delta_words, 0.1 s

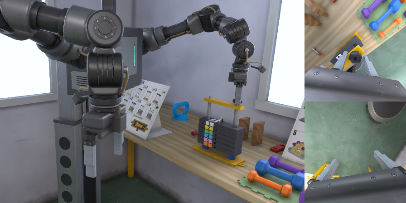R -97 293 592, 0 100 0, 36 0 93, 110. L 364 273 1130, 0 100 0, -25 0 -97, 47. Base. Camera 1308, 1 25 97, 100 -3 0

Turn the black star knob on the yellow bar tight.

R right 0 L right 0 ccw 29
